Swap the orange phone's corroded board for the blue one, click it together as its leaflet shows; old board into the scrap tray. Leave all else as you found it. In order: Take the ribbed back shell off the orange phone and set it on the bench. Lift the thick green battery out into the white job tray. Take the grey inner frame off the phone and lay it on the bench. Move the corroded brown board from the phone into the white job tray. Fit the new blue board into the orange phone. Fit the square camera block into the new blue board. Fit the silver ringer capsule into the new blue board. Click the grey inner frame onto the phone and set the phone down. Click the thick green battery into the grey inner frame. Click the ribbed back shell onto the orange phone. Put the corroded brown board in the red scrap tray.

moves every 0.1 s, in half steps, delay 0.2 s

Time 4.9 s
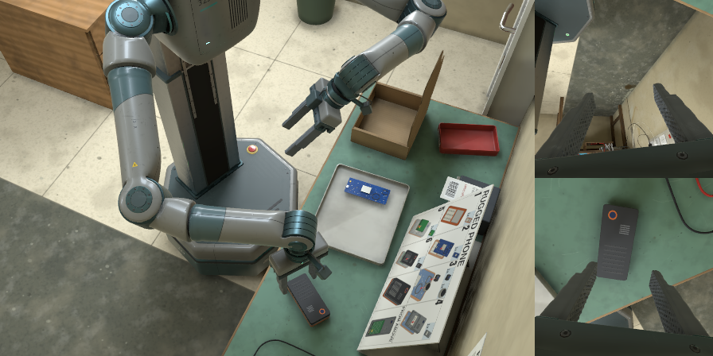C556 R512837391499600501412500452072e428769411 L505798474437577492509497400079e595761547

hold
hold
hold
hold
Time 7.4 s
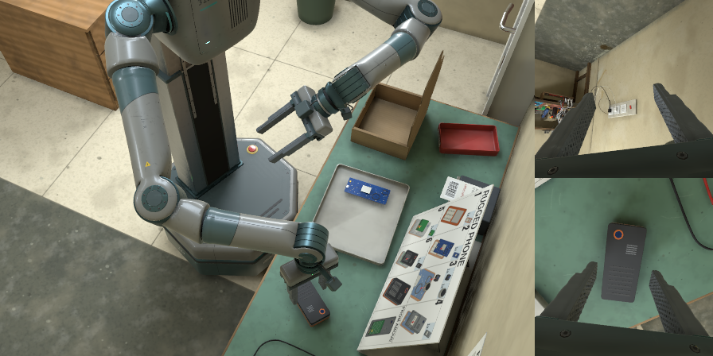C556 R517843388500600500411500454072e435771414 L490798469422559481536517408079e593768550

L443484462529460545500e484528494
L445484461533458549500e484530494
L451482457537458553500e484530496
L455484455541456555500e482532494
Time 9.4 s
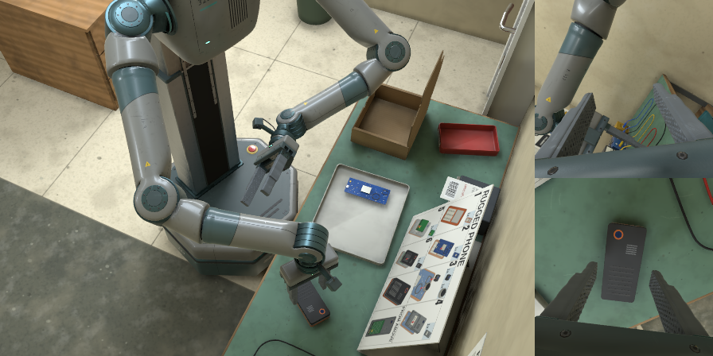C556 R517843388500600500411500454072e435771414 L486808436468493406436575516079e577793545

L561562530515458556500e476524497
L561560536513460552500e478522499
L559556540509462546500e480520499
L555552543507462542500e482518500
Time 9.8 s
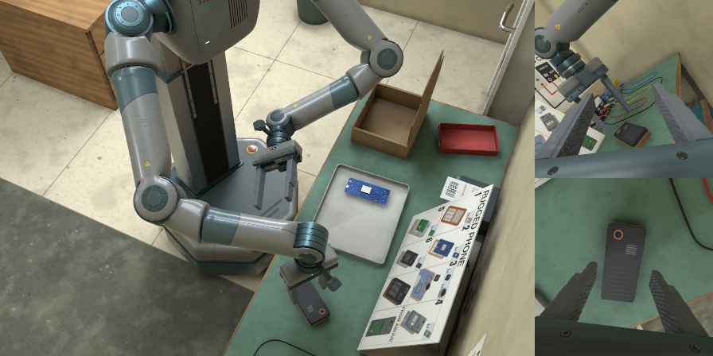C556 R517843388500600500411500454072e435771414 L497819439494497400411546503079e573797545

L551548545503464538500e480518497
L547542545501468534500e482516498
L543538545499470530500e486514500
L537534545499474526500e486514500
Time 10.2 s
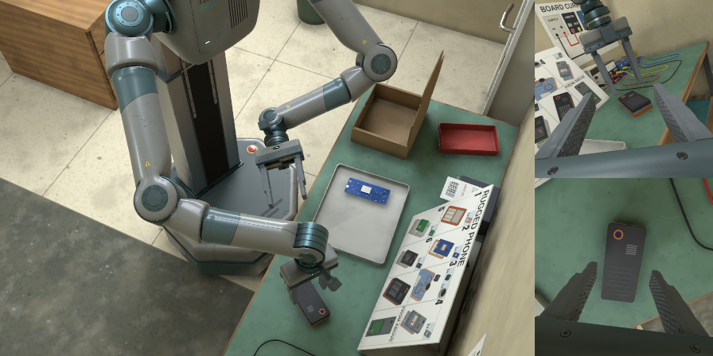C556 R517843388500600500411500454072e435771414 L506828446516502401404522485079e569801545

L531528541499476522500e488512500
L525522537497480520500e490510500
L521516531498482516500e490508500
L517512526498486512500e494506500
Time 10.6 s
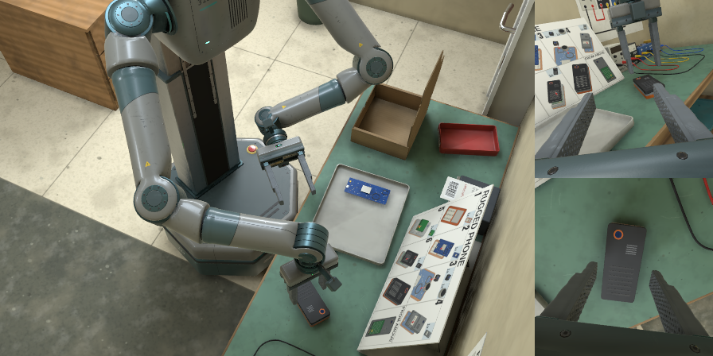C556 R517844388500600500411500454072e435771414 L513834453531505405405508470079e567803545

L511508520498490508500e496504500
L508504514
hold
hold
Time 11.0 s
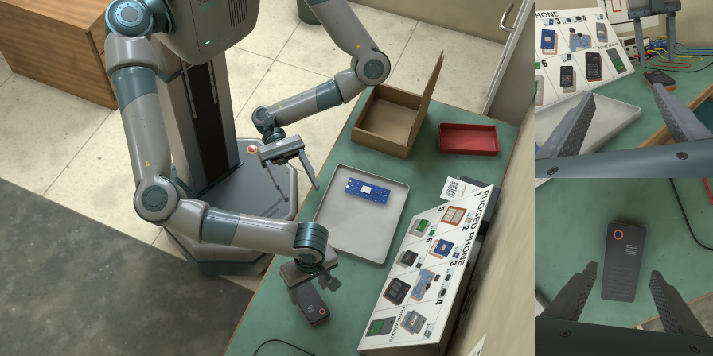C556 R517844388500600500411500454072e435771414 L515837457537506407407500463079e566804545

hold
R500502502
R500522506500498500500
R500544510
R498558510
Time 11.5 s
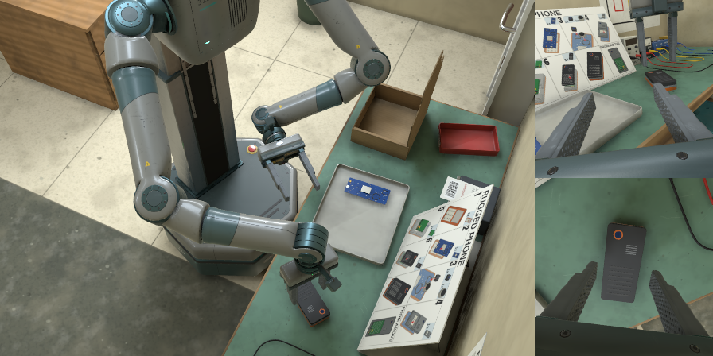C556 R517844388500600500411500454072e435771414 L516837457538506408407500462079e565805545

R498554508
R500536504
hold
hold
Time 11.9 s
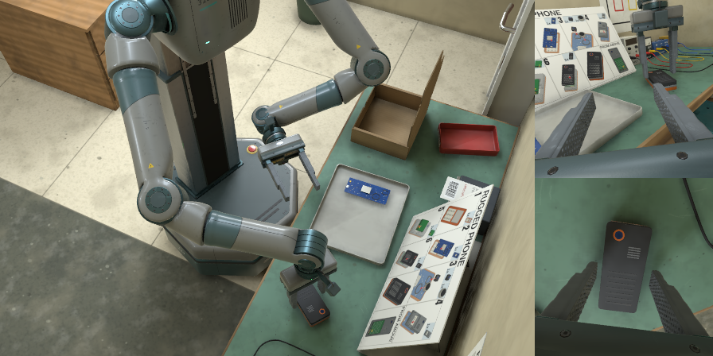C556 R516853389500600500412500453072e436775416 L516837457538506408407500462079e565805545

hold
R500498504498498500460
R500498502500500500460
R498498502500500500460
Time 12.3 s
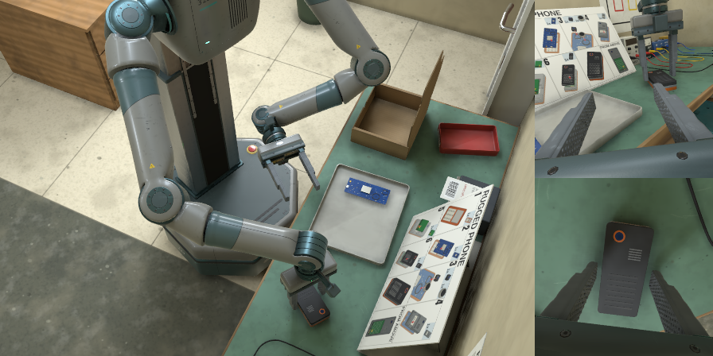C556 R517854389500600500412500453067e436776416 L516837458538506408407500462079e565805545

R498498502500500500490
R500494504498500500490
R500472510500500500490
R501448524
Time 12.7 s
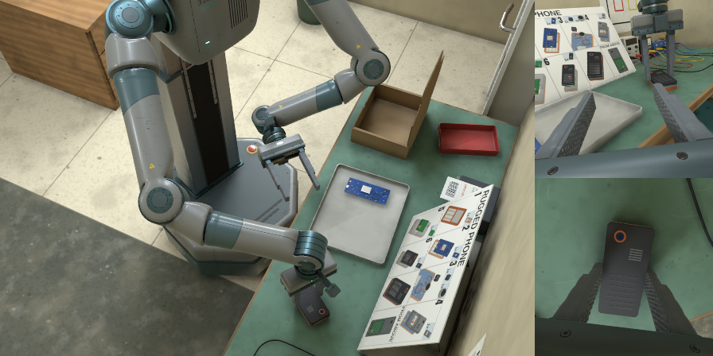C556 R517854389500600500412500452057e436776416 L516837458538506408407500462079e565805545

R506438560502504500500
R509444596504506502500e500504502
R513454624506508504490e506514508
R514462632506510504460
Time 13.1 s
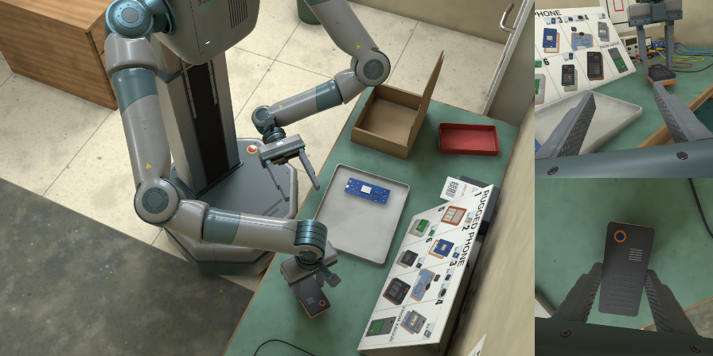C556 R517847395500600500411500453058e434774415 L516837457538506408407500462079e565805545

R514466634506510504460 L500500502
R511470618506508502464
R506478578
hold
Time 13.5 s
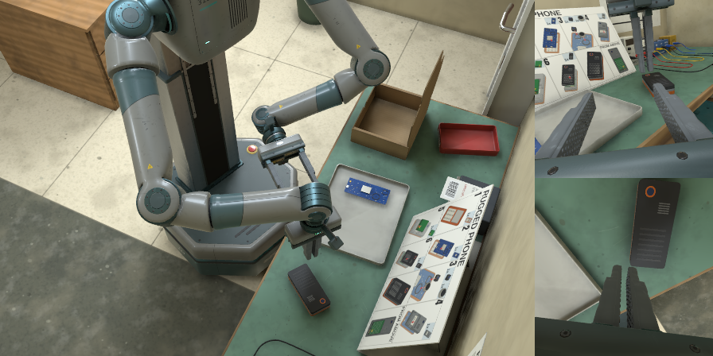C556 R520841417499600503409500459000e435776416 L516837457538506408407500462079e565805545

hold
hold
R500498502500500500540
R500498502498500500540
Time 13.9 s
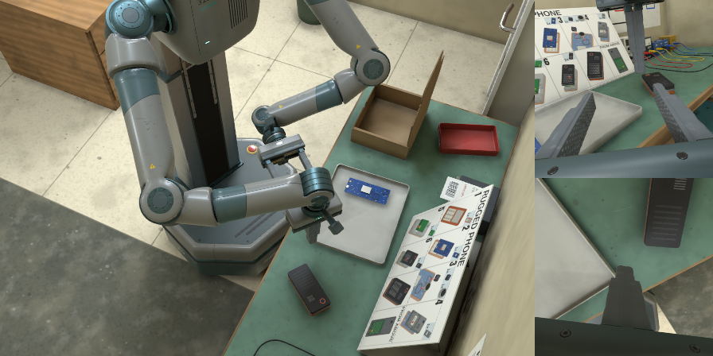C556 R520839423498600504409500460000e436777417 L516837457538506408407500462079e565805545

R500498502498500500540
R500498502500500500532
hold
hold
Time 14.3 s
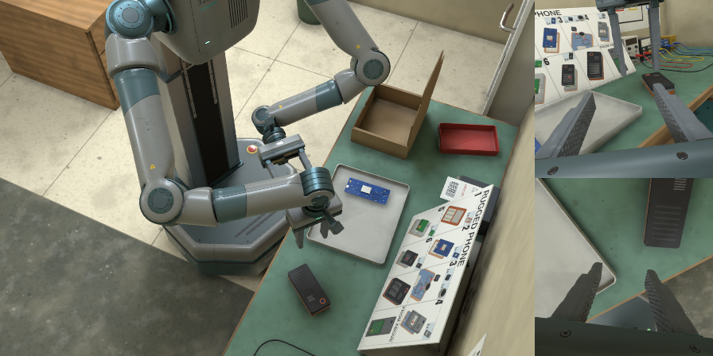C556 R520839423498600504409500460072e436777417 L516837457538506408407500462079e565805545

hold
hold
R498476492
R497460476498498500500
R494466440496496498500
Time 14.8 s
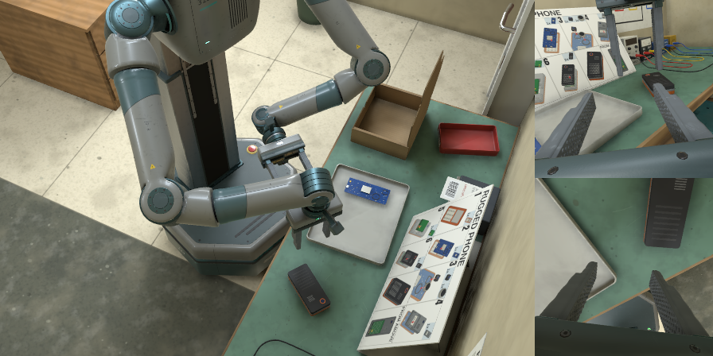C556 R520839423498600504409500460072e437777417 L516837457538506408407500462079e565805545

R488496408496492498500
R487520384496492498500
R485530378494492498500
R489536402494494498500
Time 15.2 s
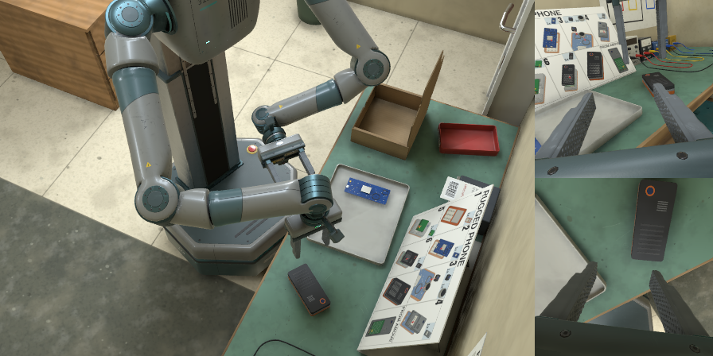C556 R519835412499600503410500457072e435773415 L516837458538506408407500462079e565805545

R492540434494494498500
R495530468
R498516488
hold
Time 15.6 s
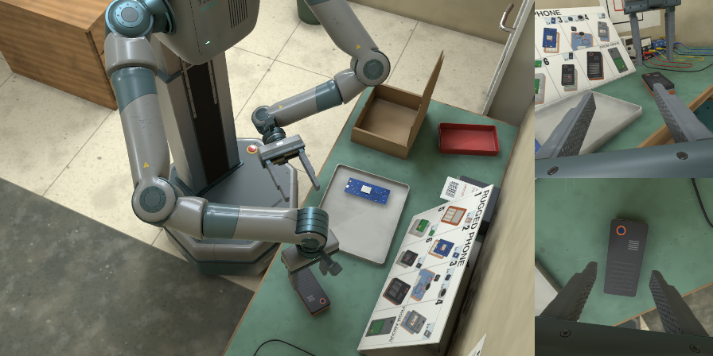C556 R517842396500600501411500453072e434772414 L516837457538506408408500462079e565805545

hold
hold
R500524508
R502548514
R500564514
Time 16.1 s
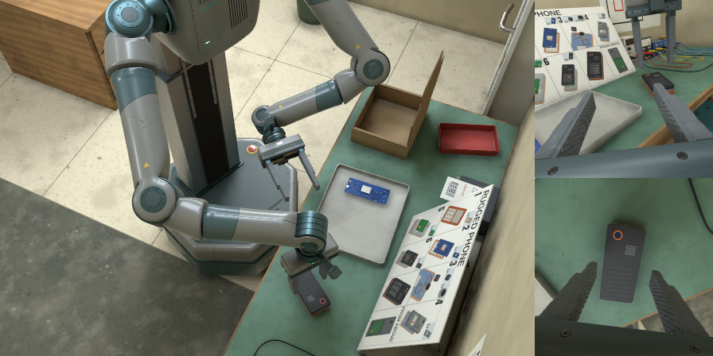C556 R517843395500600500412500453072e434772414 L516837457538506408407500462079e565805545

R502554508
R500534504
R500516502500500500500
hold
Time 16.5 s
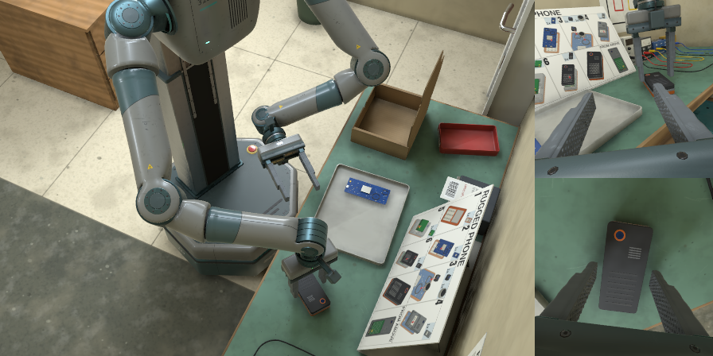C556 R517853396500600500412500453072e435776416 L516837457538506408407500462079e565805545

hold
hold
R500496504500500500460
R500496504500500500460
R500498502500500500460
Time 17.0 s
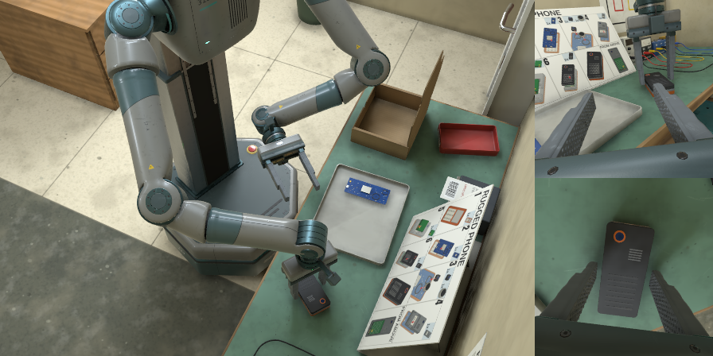C556 R517855396500600500412500453072e435777416 L516837457538506408407500462079e565805545

R500498502500500500490
R500494502500500500490
R500474506500502500490
R502450516
R505440546502504500500e500492496
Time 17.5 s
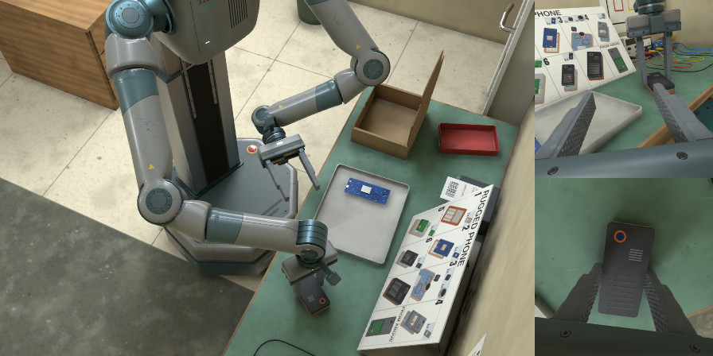C556 R517855397500600500412500453057e435777416 L516837457538506408407500462079e565805545

R508446578504506502500
R509456604504508502500
R511458614504508502500
R511460616506508502500
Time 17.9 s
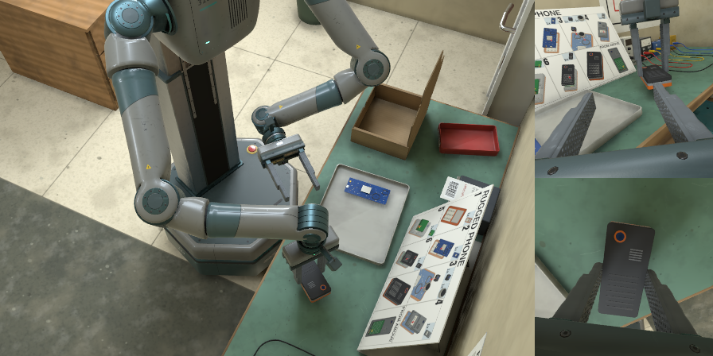C556 R518846405500600501410500455057e434776416 L516837457538506408407500462079e565805545

R511462614506508504500 L498500498
R509468600506508504500 L493508476
R508474580 L489518450
R505482548 L502520422e475494459
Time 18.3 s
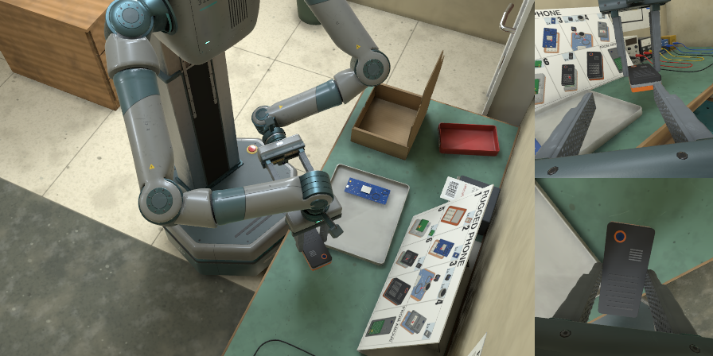C556 R520840424498600504408500460057e436777417 L515837457538506408407500462079e565805545

L517516404e483482454
L535510395e491472452
L539506397e493472458
L536504413e493476464
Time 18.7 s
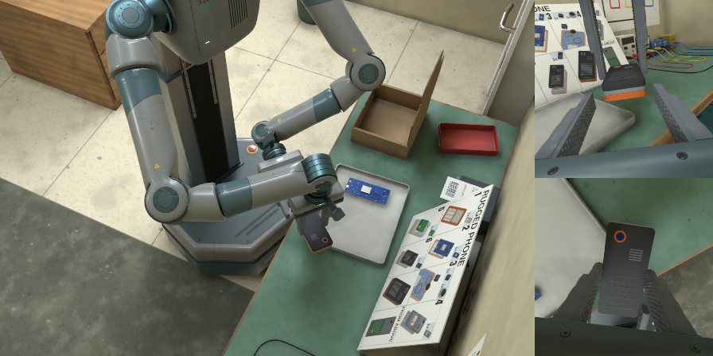C556 R521837432497600505408499462057e439778418 L516840444538505408408500462079e561804540

L528500435e495482472
L517500462
hold
hold
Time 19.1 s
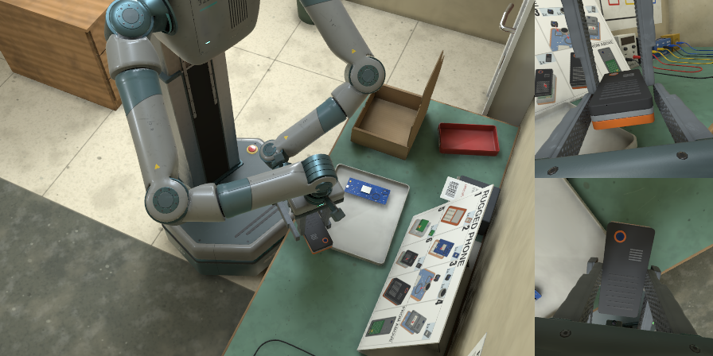C556 R521837432497600505408500461057e439778418 L522842429538505408408500462079e560800533

L500498502
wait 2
L502500502
L502502500500498500500
L502502500
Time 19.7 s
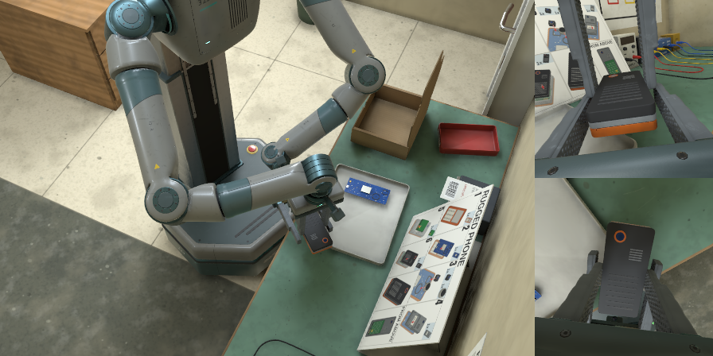C556 R521837432497600505408500461057e439778418 L523842427538506408407500462079e560800533

hold
hold
L500498504500500500460
L500498504500500500460
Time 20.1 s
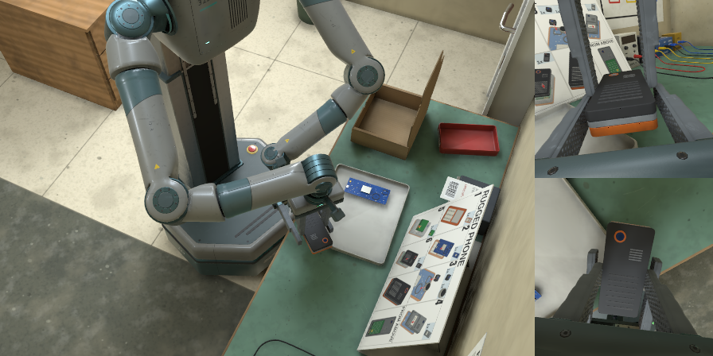C556 R521837432497600505408500461057e439778418 L523842427539506408408500461079e559800532

L500498502500500500460
L500498502500500500490
L500498502500500500490
R500490502 L500498502500500500490
R500482502
R500474502
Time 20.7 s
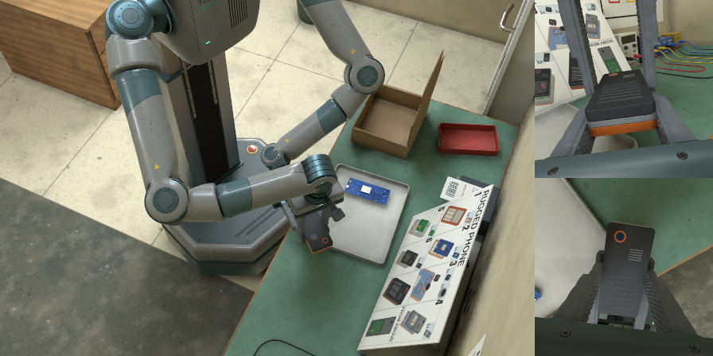C556 R521837432498600505408500461057e439778418 L523842427539506408408500461057e559800532

R500470502
R500466502502500500500
R500472502 L500498502
R500476502
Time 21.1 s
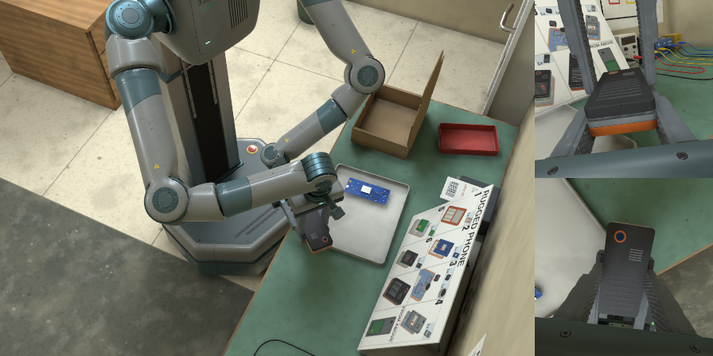C556 R521835432498600505408500461057e439777417 L523842427539506408408500461057e559800532

R500476502e506482494
R500482502
hold
hold
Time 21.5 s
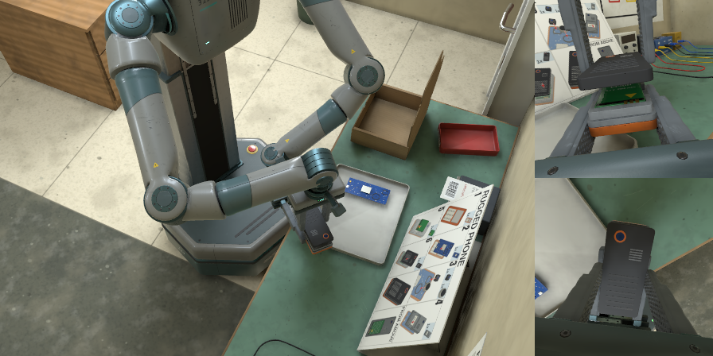C556 R521830431498600506408500461057e440774416 L523842427539506408408500461057e559800532

hold
R491482478498502500500
R481472449496504500500
R470484415496504498500
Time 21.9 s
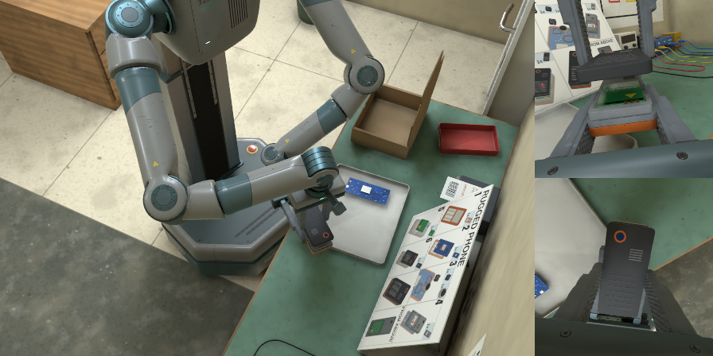C556 R521829431497600506408500461057e440773416 L523842427539506408408500461057e559800532

R461512395496504498500
R455538387496504498500
R455550385496504498500
R455558387494504498500
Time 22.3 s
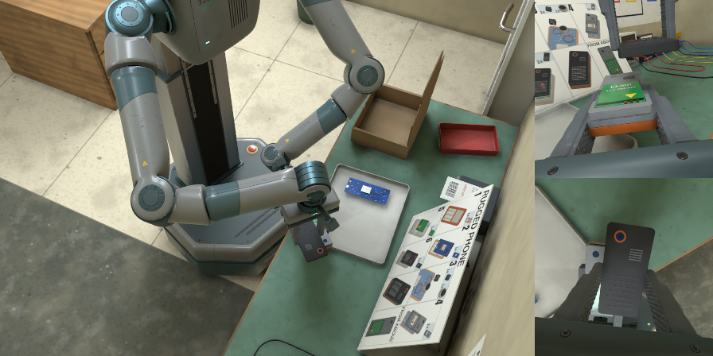C556 R516828417498600504407500464057e434770413 L523842427539506408408500461057e559800532

R457562391
R461572401494504500500
R466582415
R477592443496504500500
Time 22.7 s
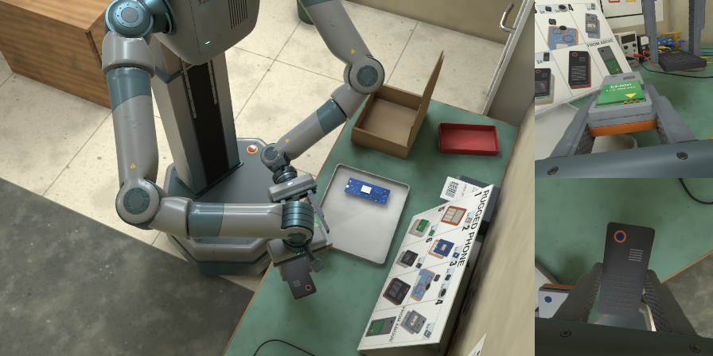C556 R509839397499600502406500465057e426770412 L523842427539506408408500461057e559800532

R489592474496502498500
R496576496
R500552504
R502526504
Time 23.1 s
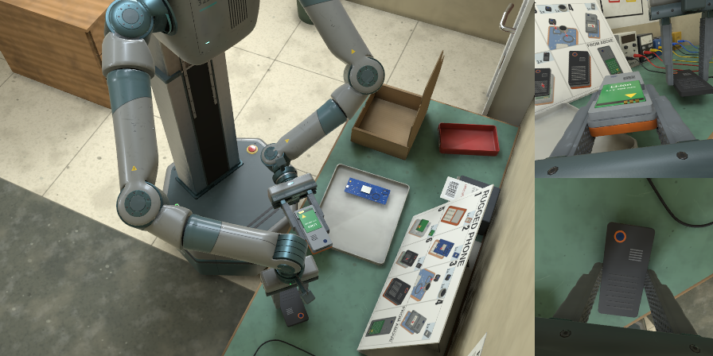C556 R505854387499600501405500467057e425775413 L523842427539506408408500461057e559800532

hold
hold
hold
R500508504500500500511
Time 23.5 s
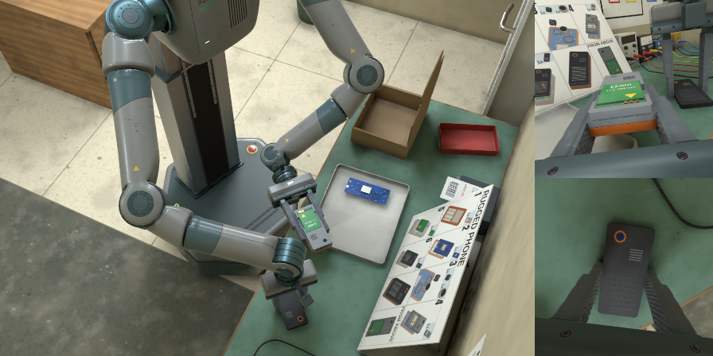C556 R505858387500600500406500467057e425777415 L523842427539506408408500461057e559800532

hold
hold
hold
R502496502
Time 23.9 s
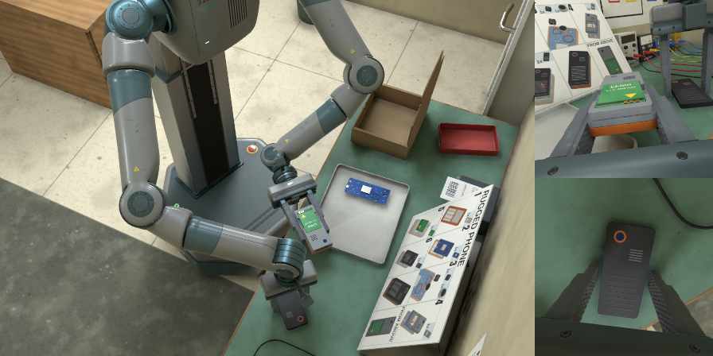C556 R505859388500600500406500467068e425777415 L523842427539506408408500461057e559800532

R502472502
R502440502
R502400504
R502380514502498500500e496458482
R509382540502496502500
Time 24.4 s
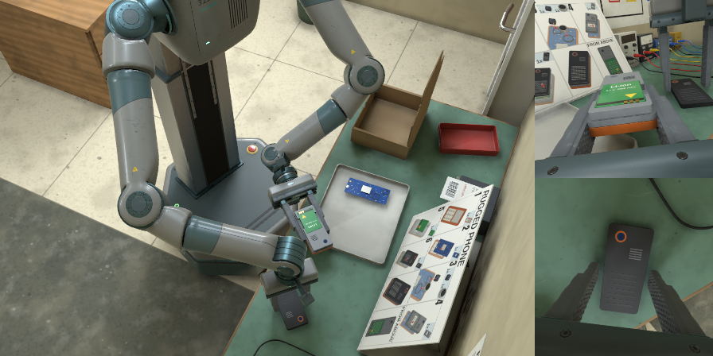C556 R505854387500600500406500467068e425776414 L523843427539506408408500461057e559800532

R518402575504494502486
R529432607
R535458625504496502500
R538478635504496502500
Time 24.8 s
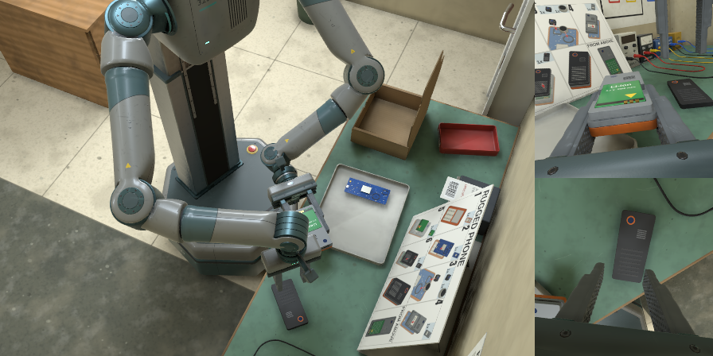C556 R507835395500600501406500465054e424769411 L523842427539506408408500461057e559800533

R538488637504496502500
R536494637504496502500
R534498635
R531512617504498500500
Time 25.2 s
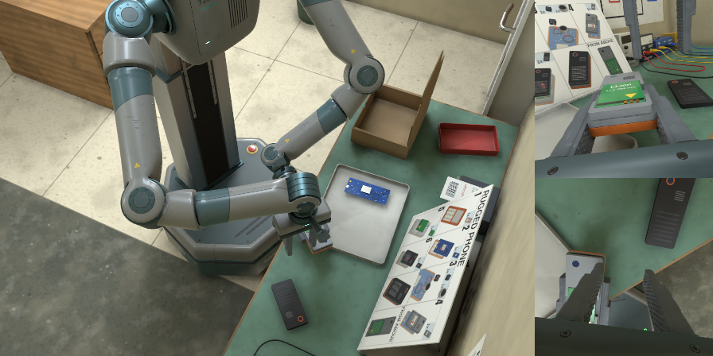C556 R513831417499600503407500463054e429770412 L523842427539506408408500461057e559800532

R524528589504498500500
R513538552e521534521
R505536526e510530516
R500524510
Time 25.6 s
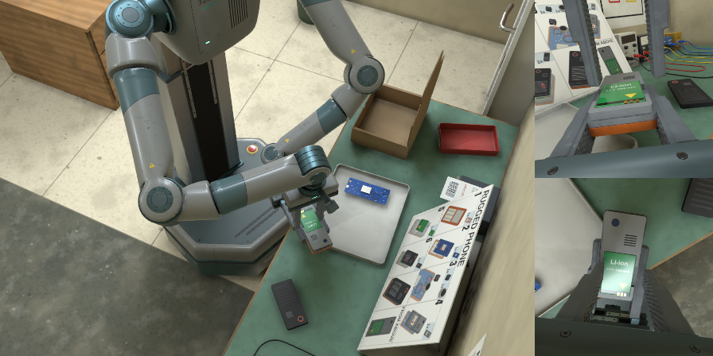C556 R518834435498600504408500462054e436775416 L523842427539506408408500461057e559800532

R498510504
hold
hold
R500502502500500500460
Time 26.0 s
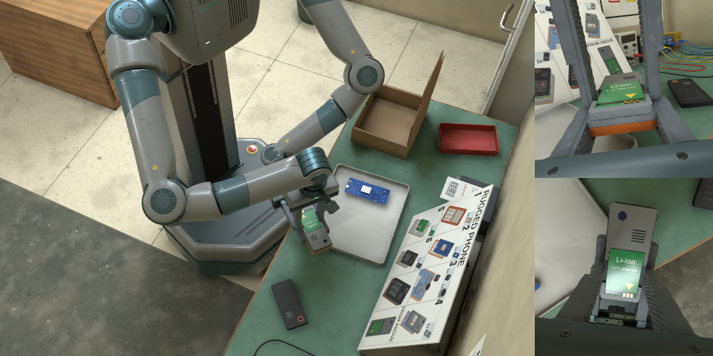C556 R519838437498600505408500462054e437779418 L523843427539506408408500461057e559800532

R500502502500500500460
R500502502500500500460
R498500502500500500490
R498496502500500500490
R498488502500500500490
R500482500
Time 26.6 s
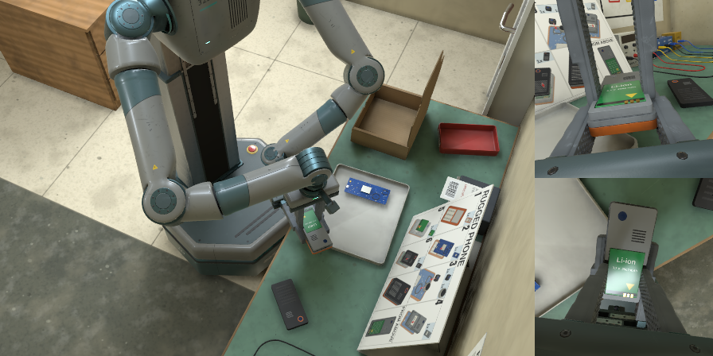C556 R519838437498600505408500462043e437779418 L523843427539506408408500461057e559800532

R500474500
R502470500
R502464502
R502464502
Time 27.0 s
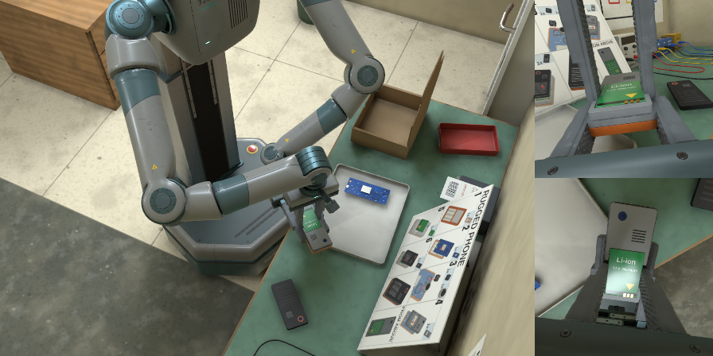C556 R519837437498600505408500462043e437778417 L523841427539506408408500461057e559800532

R500470502
R500478502
hold
hold
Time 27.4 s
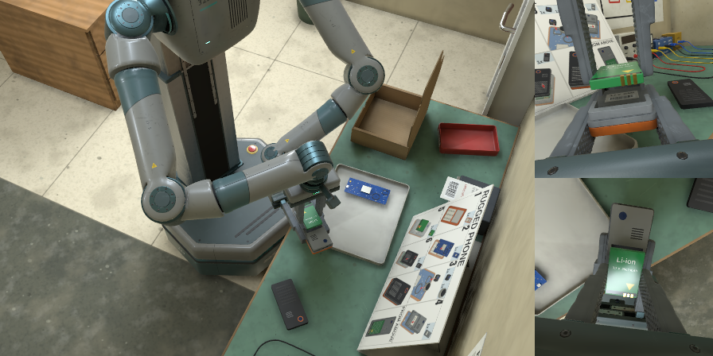C556 R519831437498600505408500461043e438775416 L523842427539506408408500461057e559800532

hold
R522482499498500500500e524472495
R548472495e548458497
R582482492496500498500e576460508
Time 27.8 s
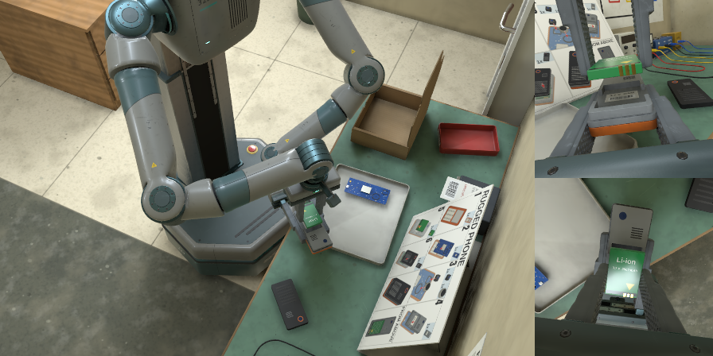C556 R519830437498600505408500462043e438774416 L523842427539506408408500461057e559800532

R602512493496500498500e591484526
R614538493494500498500e599502541
R614550493e601510551
R612556493494500496500
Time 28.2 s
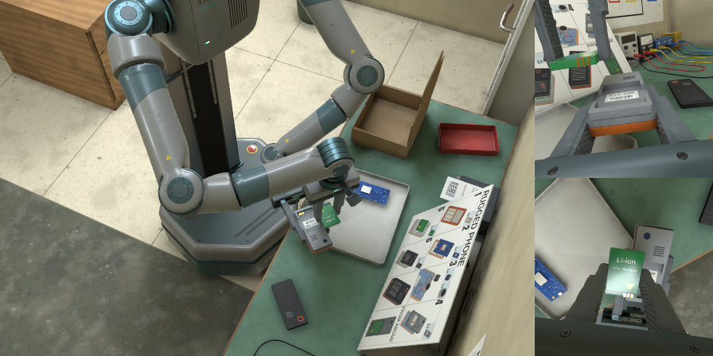C556 R533829435498600504408500461043e448769417 L523842427539506408408500461057e559800532

R606562493
R592576494494500496500
R574586496
R546592497
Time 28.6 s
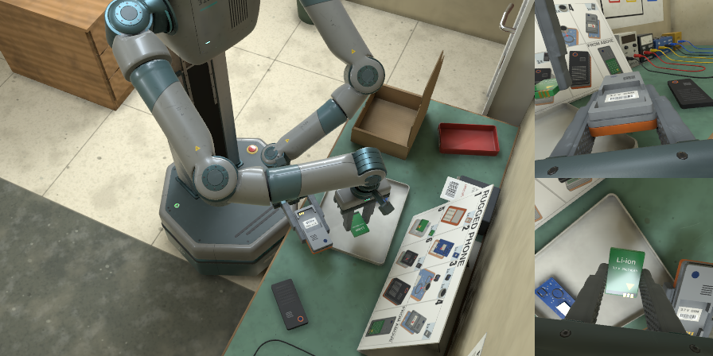C556 R552839433499600502408500462043e465770426 L523842427539506408408500461057e559800532

R522586501496500496500
R504568500
R498548502
R496524502
